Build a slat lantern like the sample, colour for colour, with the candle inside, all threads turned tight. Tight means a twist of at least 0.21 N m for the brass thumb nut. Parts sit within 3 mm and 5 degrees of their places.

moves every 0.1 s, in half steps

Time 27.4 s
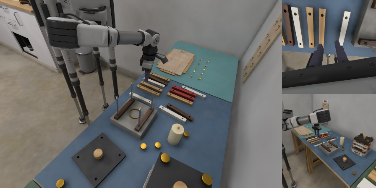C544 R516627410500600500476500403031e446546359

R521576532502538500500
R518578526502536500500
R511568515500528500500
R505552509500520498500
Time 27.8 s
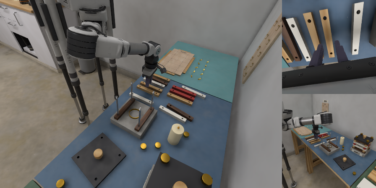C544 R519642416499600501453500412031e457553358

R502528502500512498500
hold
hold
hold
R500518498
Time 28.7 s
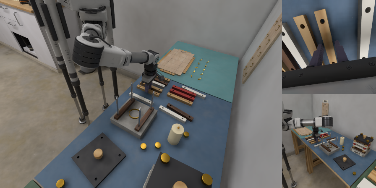C544 R520653416500600501449501414031e460560357

R500510500
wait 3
R500500500500500500482
hold
hold
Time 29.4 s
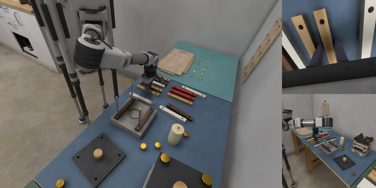C544 R520654416500600501449501414031e460561357

hold
hold
hold
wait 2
R500486500
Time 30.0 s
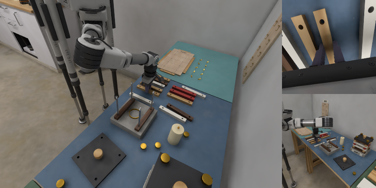C544 R520654416500600501449501414021e460561357

R500464498
R499436490
R496414480
R492400463
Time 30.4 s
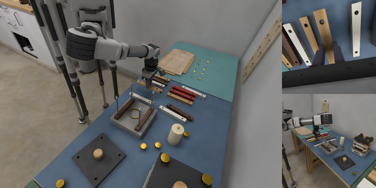C544 R519640413500600501449501414021e456554358

R489400449
R488404439
R486408432500500502500
R485412426e429472511
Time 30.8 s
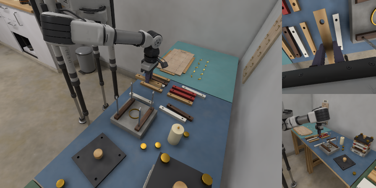C544 R517621401500600501449501414021e441543360

R484418420e433488510
R484428418e440518502
R484440418e450524501
R487456428e462514502
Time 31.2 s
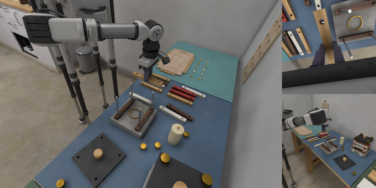C544 R514607384500600501449501414021e428544360

R488472441e473498505
R492486461e486500503
hold
hold
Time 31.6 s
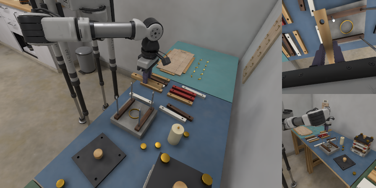C544 R513605378500600501449501414021e424545361

hold
R500500500
R498500498
R489500489500502500500
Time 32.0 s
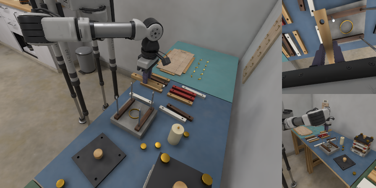C544 R512605378500600501449501414021e424545361

R480502482
R476504480
R479506484
R489508491
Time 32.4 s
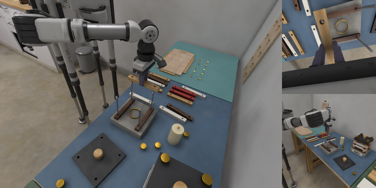C544 R508606374500600501448501414021e419546362

R496512496
R500516498
R502522500
R502532500
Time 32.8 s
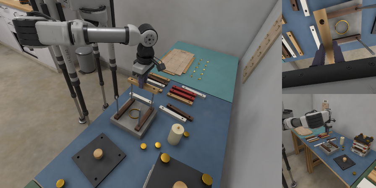C544 R508609374500600501449501414021e419547362

R500544500
R500560500
R500574500
R500582500
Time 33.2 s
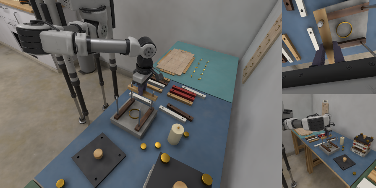C544 R508622374499600501449501414021e420552360

R500582500
R500576500
R500568500
R500552500
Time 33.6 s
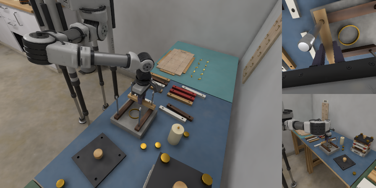C544 R508637374500600501449501414021e421559358

R500536500
R500518500
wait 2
R500504500500500500510
hold
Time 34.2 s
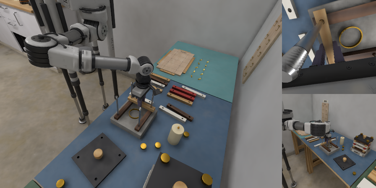C544 R508640374500600501449501414021e422562358

hold
hold
hold
hold
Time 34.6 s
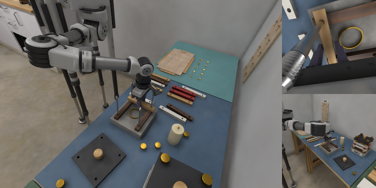C544 R508641374500600501449501414031e422562358

R500486502
R500466502
R503442508e498476504
R508424525
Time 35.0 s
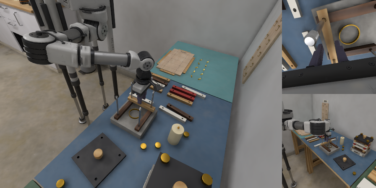C544 R508633375500600501449501414031e421559358

R517430550
R527452577
R533484594
R535508600
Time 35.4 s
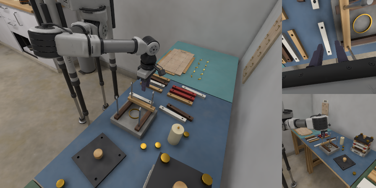C544 R514625390500600501449500414031e429553358

R535526600
R533536598
R531544593
R531550591
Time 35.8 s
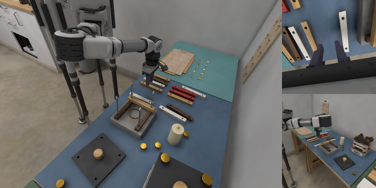C544 R520632410499600500449500414031e447555357

R530554585e594534503
R525554575e584540506
R519550556
R514542540
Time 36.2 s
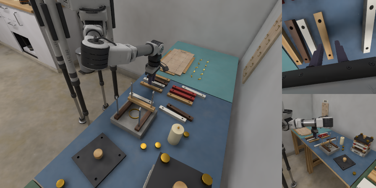C544 R525643423499600500449500414031e465562358

R508530521
R503514508
hold
R500500500
hold
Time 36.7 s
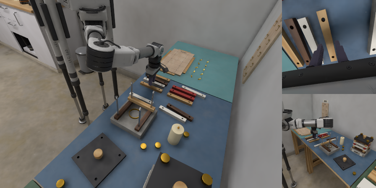C544 R525645425499600500449500414031e469564359

R500504500
R500518500500498500500
R500536500
R500544500
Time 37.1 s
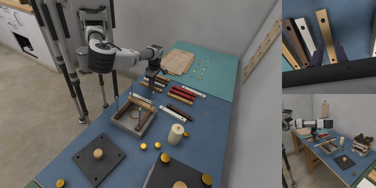C544 R525650425499600501449500414031e469566359

R500540500
R500524500
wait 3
R500500500500500500482
hold
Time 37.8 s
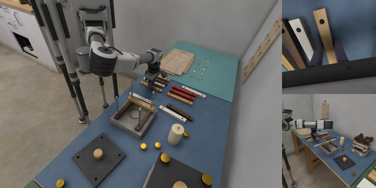C544 R525654425499600501449500414031e470569359

hold
hold
hold
hold
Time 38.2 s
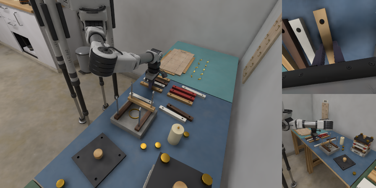C544 R525654425499600501449500414021e470569359

R500488500
R500466500
R498438496
R497412492
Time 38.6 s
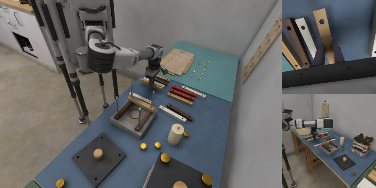C544 R525646425499600500449500414021e469565359

R490400477
R484402460
R478410442
R473416431
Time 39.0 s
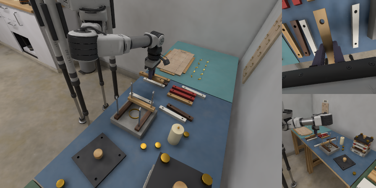C544 R522627416500600501449500414021e457554358

R469424423
R468432417e401482501
R466440412e405488505
R465444408e411492509
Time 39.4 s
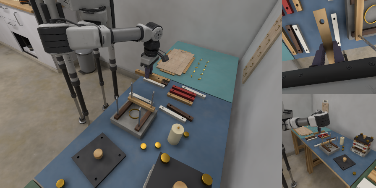C544 R516613399500600501449501414021e438550358

R463448406e416492512
R463452404e424500513
R461458404500502500490e432500516
R461464402
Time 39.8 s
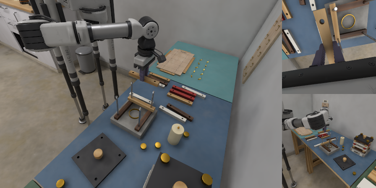C544 R508604380500600501449501414021e422549360

R461468400
R460476398498500502500
R461488402
R464502410
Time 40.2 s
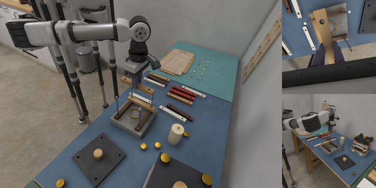C544 R500600360500600501449501414021e412550363

R473516431
R484528456
R492528477
hold
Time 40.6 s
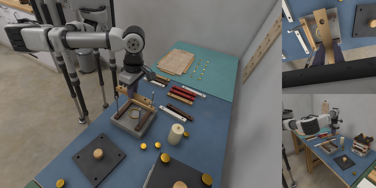C544 R497605352499600501449500414021e409553364

hold
hold
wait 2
R491502491
R479502484
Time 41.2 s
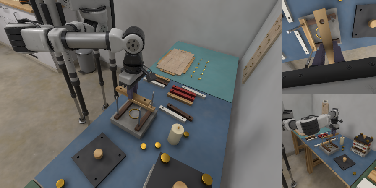C544 R497605352499600500449500414021e408553364

R476504480
R481506484
R489510491
R496512498
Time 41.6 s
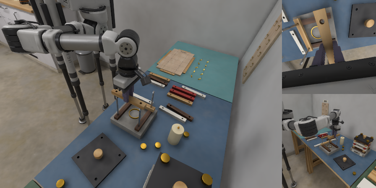C544 R493606348500600500449500414021e405555365

R500516500
R500522500
R500532500
R502546500
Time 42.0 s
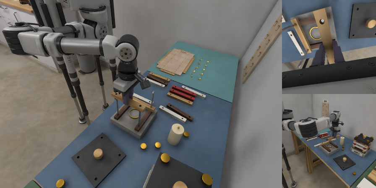C544 R493610348499600500449500414021e405556365

R502562500
R500574502
R500582502e498546496
R500582500e500548496
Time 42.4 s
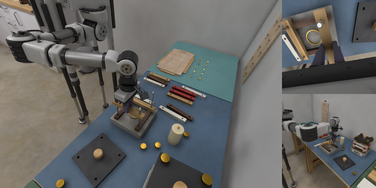C544 R493624349499600500449500414021e405563364

R500576500
R500566500
R500552500
R500538500
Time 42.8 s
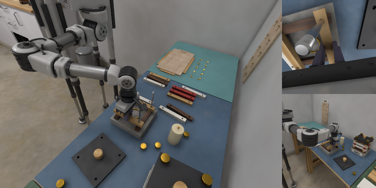C544 R493638349499600501449500414021e405571364

R500520500
hold
hold
R500504500500500500510
hold
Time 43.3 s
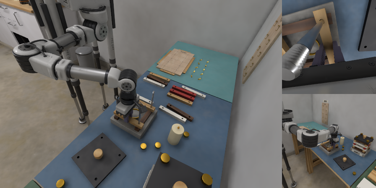C544 R493640349500600501449500414021e405572363

hold
hold
hold
hold
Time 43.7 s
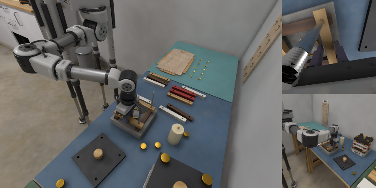C544 R493641349500600501449500414031e405572363

R500488500
R500466502
R501440508
R506416517
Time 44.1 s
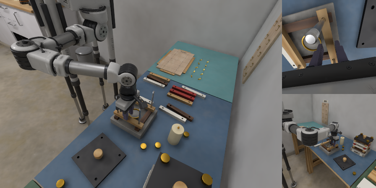C544 R493633350500600500449500414031e405569364

R511406533
R517406550
R522418566
R527428579
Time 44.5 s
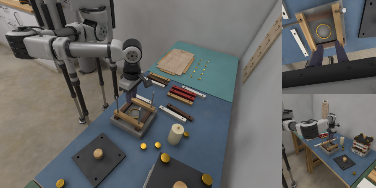C544 R497615360500600500449500414031e406559364

R530442589e529468493
R533452596e535472489
R533468600e543474488
R534480604e554478485
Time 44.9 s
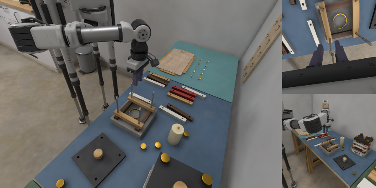C544 R503606379499600500449500414031e414552362

R534502602502498500500e558486483
R531528593
R523560571
R512588537
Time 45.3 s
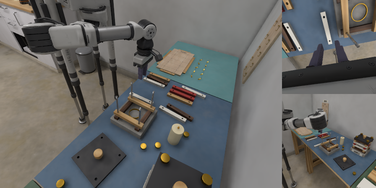C544 R508613396499600500450500414031e426551359

R505606513
R502610502500500498500
R500606500
R500596500
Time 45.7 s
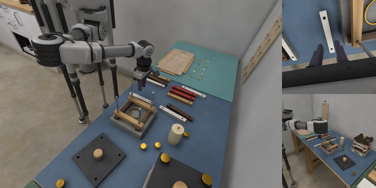C544 R508635397499600501450500414031e429560357

R500578500
R500560500
R500538498
R500518498
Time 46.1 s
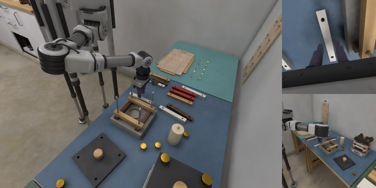C544 R508646397500600501450500414031e431567356

hold
hold
R500516502500502500500
R501534506
R501544506
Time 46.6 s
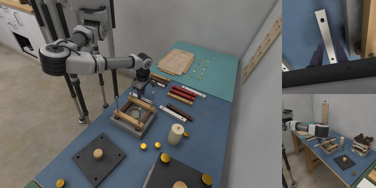C544 R508649397500600501449500414031e431569356

R502538502
R500524500
hold
hold
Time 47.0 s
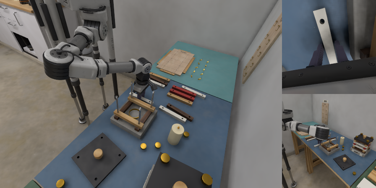C544 R509654398500600501449500414031e433572356

hold
R500500500500500500482
hold
hold
hold
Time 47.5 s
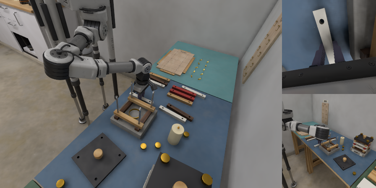C544 R509654398500600501449500414021e433572356

hold
hold
R500486500e496500500
R500464500500496500500
R500438498500488500500
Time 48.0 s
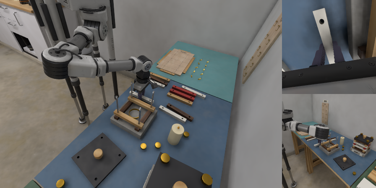C544 R509650398500600501450500413021e432571356

R498414496500478500500
R501400494500468500500
R499398492500464500500
R499404488500462500500
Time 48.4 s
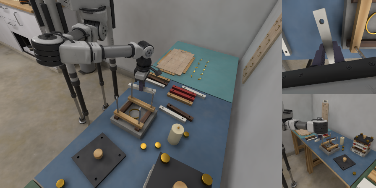C544 R509630396500600501470501405021e429560357

R499410486500462502500
R502414484500460502500e487472507
R502416482500460500500
R500420478500462500500
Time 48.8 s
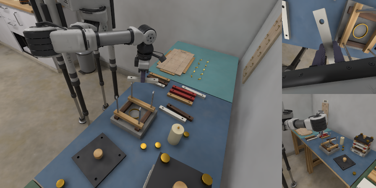C544 R509613393500600501497501400021e426553359

R499424474500462500500
R499426472500462502500
R501428470500462500500
R501430468500462500500
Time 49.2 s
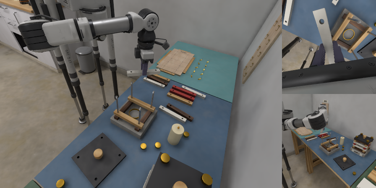C544 R509598387500600501524501403021e424549360

R499432464500462500500
R500434460500462502500e499478506
R500436454500462502500e495462512
R501440446500462500500e497470510
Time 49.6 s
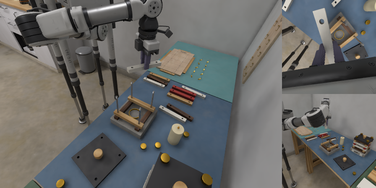C544 R509585378499600501548501412021e423545361

R500448438500462500500e500488504
R501472430500460500500e500496502
R503500424498460500500e496494504
R501536430498462500500e492514497
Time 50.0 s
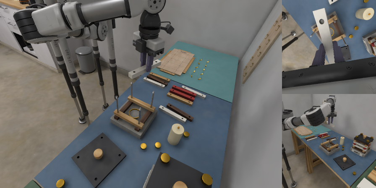C544 R509581364500600501570501429021e422543362

R499570446498462500500
R501590466500464500500
R502592484500470500500
R501578494500478500500
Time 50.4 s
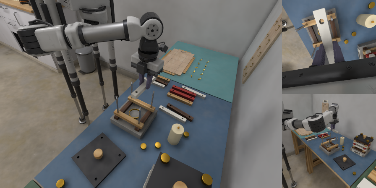C544 R509598358499600501584501446021e421553360

R500562498
R500540500
hold
hold
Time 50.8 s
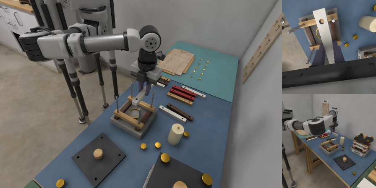C544 R509605358499600501586501449021e420557359

hold
R500500500
R502500498
R509500489
R518502478
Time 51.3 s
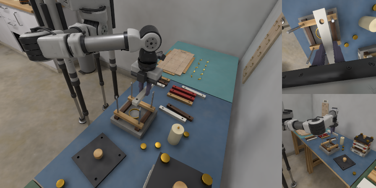C544 R510605357500600501586501449021e421557359

R520504476
R516506479
R509508489
R504512496
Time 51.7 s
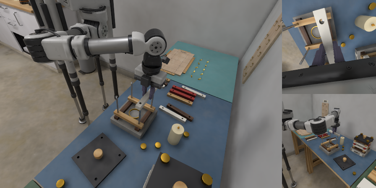C544 R513606353499600501586501449021e424558358

R500516500
R500522500
R500536500
R500552500
